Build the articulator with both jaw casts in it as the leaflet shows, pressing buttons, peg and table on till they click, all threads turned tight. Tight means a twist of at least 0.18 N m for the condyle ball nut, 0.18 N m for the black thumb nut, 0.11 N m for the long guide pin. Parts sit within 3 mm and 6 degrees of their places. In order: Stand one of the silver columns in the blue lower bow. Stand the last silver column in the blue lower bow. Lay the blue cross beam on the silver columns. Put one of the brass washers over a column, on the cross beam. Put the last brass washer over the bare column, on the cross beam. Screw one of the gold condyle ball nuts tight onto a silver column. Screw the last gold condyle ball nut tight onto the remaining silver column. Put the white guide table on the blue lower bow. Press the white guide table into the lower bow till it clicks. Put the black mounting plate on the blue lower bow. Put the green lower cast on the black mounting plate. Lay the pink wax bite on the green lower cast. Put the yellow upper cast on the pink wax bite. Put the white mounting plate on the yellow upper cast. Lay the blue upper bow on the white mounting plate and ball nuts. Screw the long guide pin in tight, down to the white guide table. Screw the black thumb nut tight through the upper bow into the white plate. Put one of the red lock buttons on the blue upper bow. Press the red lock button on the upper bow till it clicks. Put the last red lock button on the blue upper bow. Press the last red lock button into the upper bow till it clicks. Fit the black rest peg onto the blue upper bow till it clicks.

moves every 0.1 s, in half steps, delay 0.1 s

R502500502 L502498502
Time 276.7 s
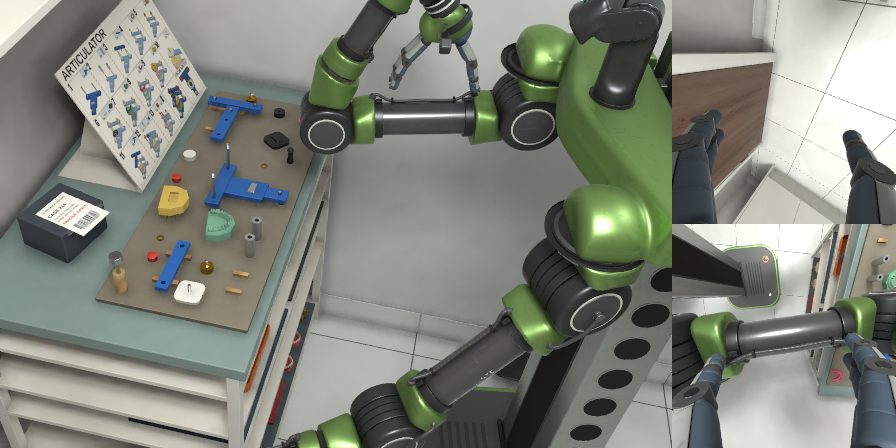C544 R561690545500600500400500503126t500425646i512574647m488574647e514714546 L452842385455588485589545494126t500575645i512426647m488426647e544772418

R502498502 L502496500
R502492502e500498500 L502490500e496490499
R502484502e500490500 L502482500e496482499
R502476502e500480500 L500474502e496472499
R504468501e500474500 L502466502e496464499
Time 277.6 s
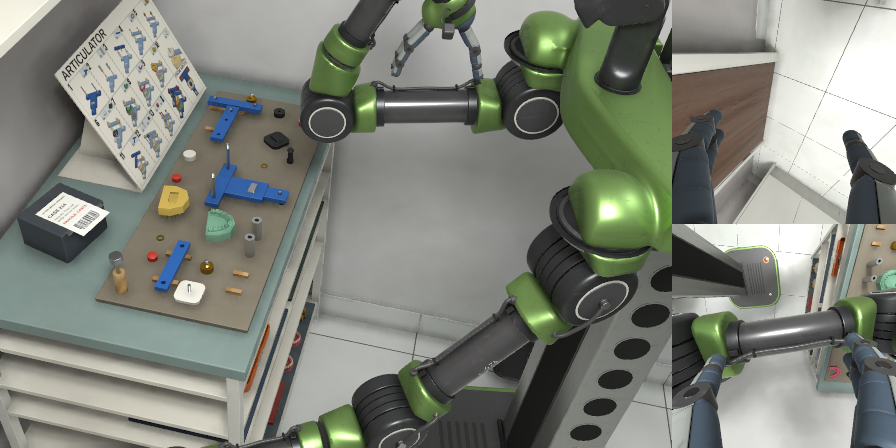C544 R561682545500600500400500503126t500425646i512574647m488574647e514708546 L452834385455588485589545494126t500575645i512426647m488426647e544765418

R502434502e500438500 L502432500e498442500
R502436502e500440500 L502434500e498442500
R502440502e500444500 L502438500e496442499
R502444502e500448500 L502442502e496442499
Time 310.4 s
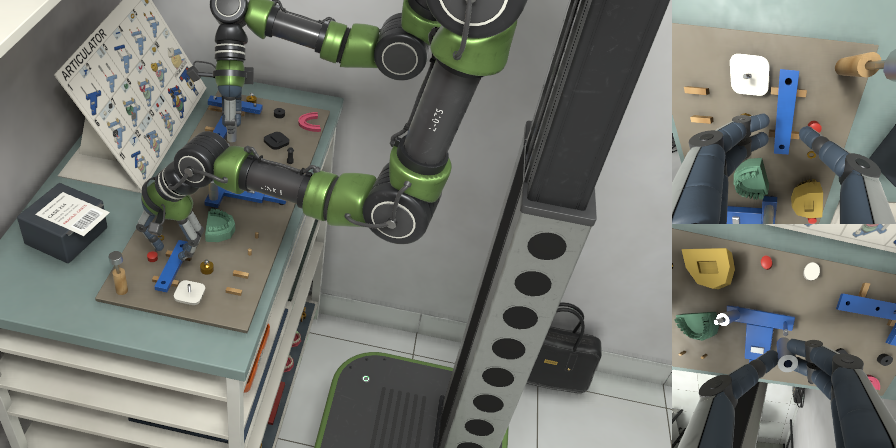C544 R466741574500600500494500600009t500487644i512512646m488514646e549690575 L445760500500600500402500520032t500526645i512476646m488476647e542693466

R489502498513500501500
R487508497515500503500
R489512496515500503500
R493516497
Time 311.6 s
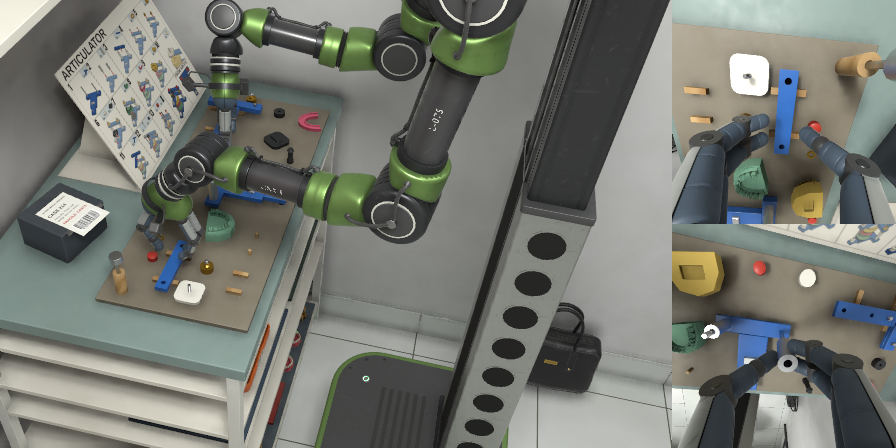C544 R463746574499600509494491599009t500486644i512512646m488513646e548690573 L445760500500600500402500520032t500526645i512476646m488476647e542693466

R502514500t500505499i500497499m500493497
R502530500
R504548499
R504558499502500500500m500494498
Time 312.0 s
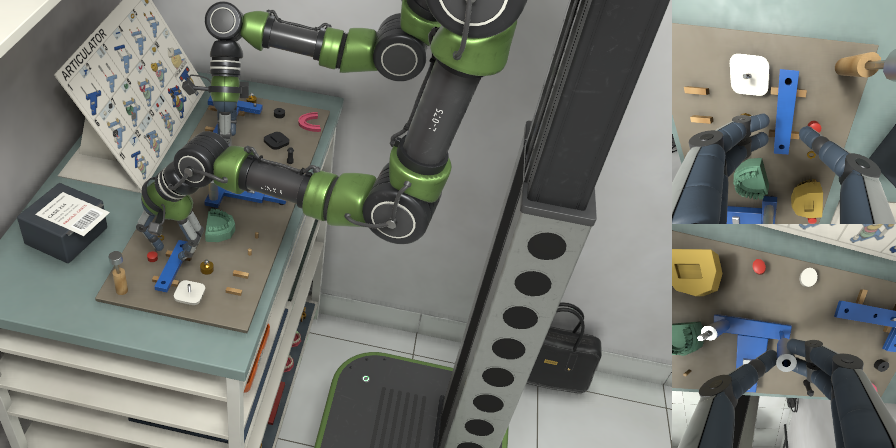C544 R463748574499600509494491599009t500486645i512512646m488512645e548690573 L445760500500600500402500520032t500526645i512476646m488476647e542693466

R504564499
R502560500
R502548500
R502534500
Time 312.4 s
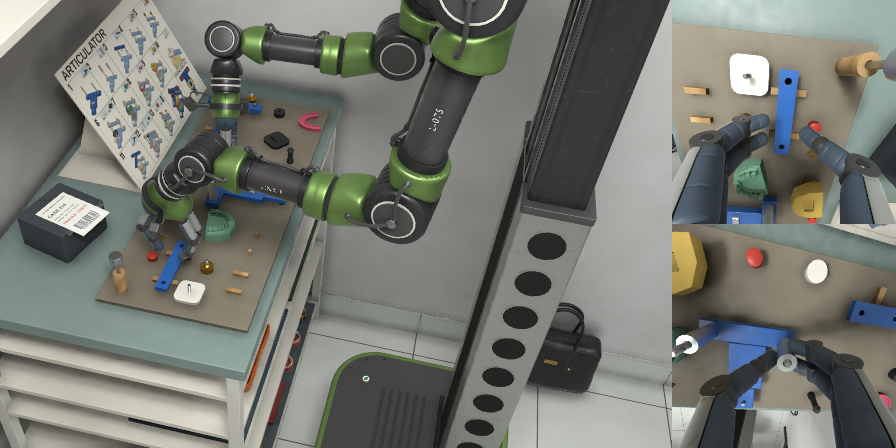C544 R463758574499600510494490599009t500486645i512512646m488513646e548689573 L445760500500600500402500520032t500526645i512476646m488476647e542693466

R502520500
hold
hold
Rt500506498
Rt500507497i500495498m500492497
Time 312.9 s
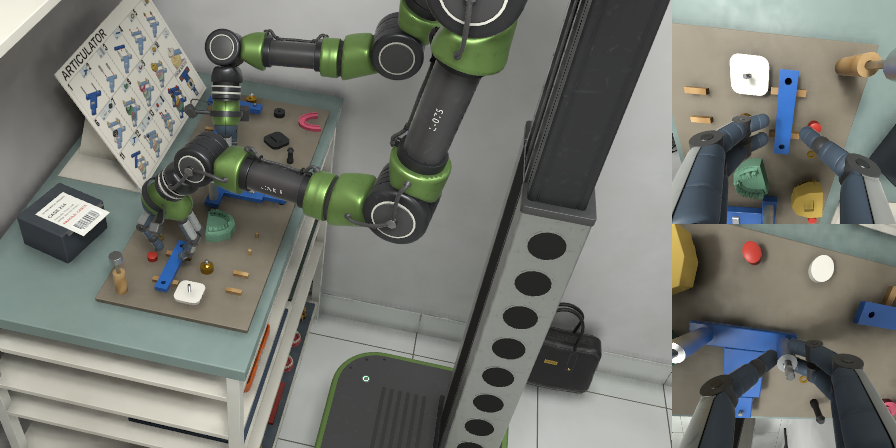C544 R463762574499600510494490599009t500486645i512512646m488513646e547689574 L445760500500600500402500520032t500526645i512476646m488476647e542693466

Rt500509497i500494498m500491497
Rt500507497i500495498m500493497 L502502500
Rt500502499i500498499m500498499 L500514500
Rt500499500i500501500m500501500 L500530500
Rt500497500i500502500m500502500 L500542500498500500500
R502498500t500496500i500504500m500503500 L500548500
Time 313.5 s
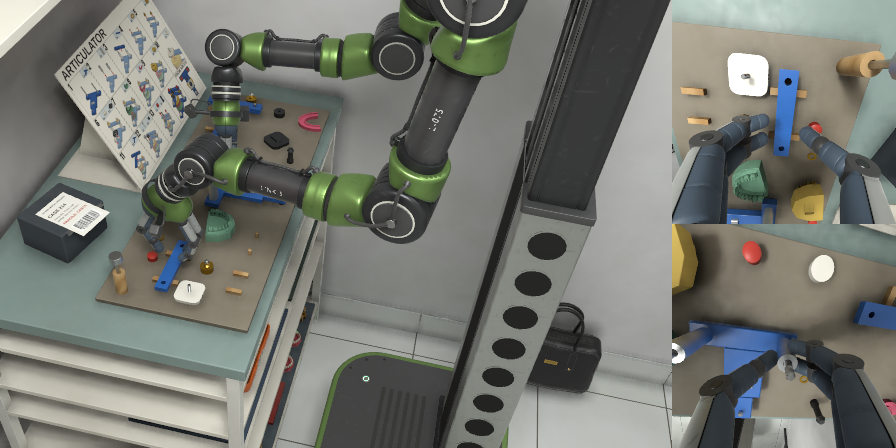C544 R463762574499600510494490599010t500486644i512513646m488513646e547689574 L445762500500600500402500520032t500526645i512476646m488476647e542693466

R502482500t500495500i500505500m500504500 L502544500
R502466500t500494501i500507501m500507501 L502534500t500496500i500503500m500504500
R502448500 Lt500495500i500504500m500505500
R504440499 L504508499t500495500m500505500
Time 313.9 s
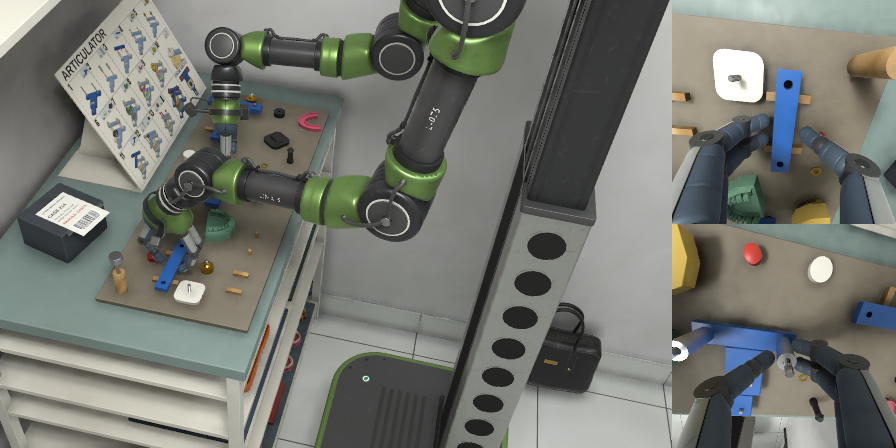C544 R463760574499600510494490599020t500480645i512518646m488518646e547689573 L445769500500600499402500520031t500525645i512476646m488476647e540693466

R511442502498504500500i500502500 L502502500t500495500i500504500m500505500
R522454508498510500500t500499500 Lt500495500i500504500m500505500
R550474522496524501500i500501500 Lt500499500i500504500m500502500
R577494535492538502500 Lt500499499i500501500
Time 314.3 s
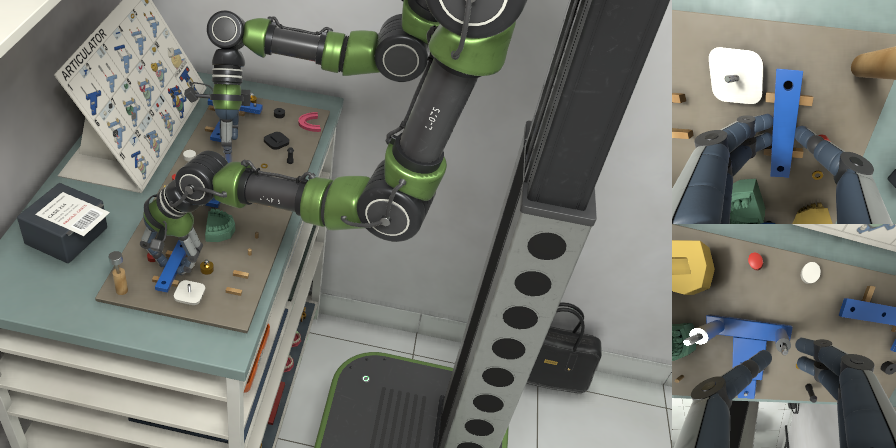C544 R464751574499600509496491599026t500478645i512521647m488522647e550690573 L445770500500600499402500520021t500520646i512481646m488481647e540693466

R606512549490554502500 Lt500494498i500503499m500505498
R622524554488562502500 Lt500488496i500506498m500508497
R619526553490560502500 Lt500486495i500509497m500510496
R605524545490550500500
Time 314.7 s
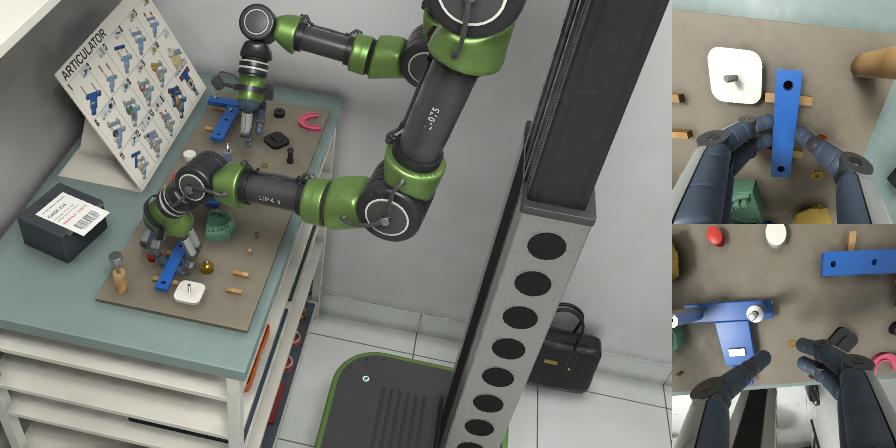C544 R478752581500600504521496598027t500477645i512521647m488522647e565693572 L445770500500600499402500520020t500519645i512481646m488482647e540693466

R581516534494536499500 Lm500511496
R556510525496522499500 Li500510497
R533504513
hold
